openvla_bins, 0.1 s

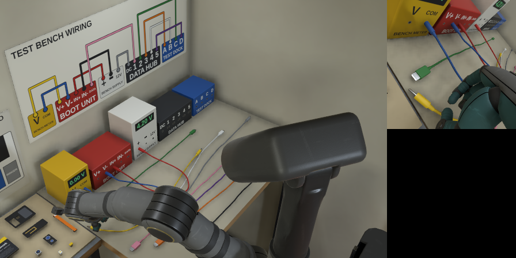R -257 269 1225, -8 80 60, 35 -54 77, 3, tips 14 28 90, 15 50 92, 6 37 62. Base. Camera 995, 2 -80 -61

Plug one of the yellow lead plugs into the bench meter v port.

127 129 129 130 128 128 1 128 129 128 128 128 128 128 128 128 128 128 128
